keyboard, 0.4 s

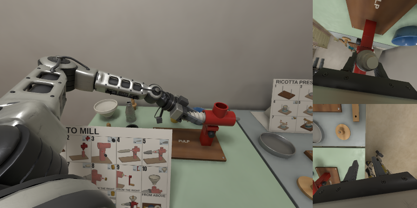R 464 257 64, 0 100 0, 18 0 -98, 41. L 167 335 398, 87 50 -6, 6 0 100, 46. Base. Head 41 34. Camera 500, 0 56 83, 100 0 0

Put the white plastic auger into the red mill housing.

L> d1 f1 z16
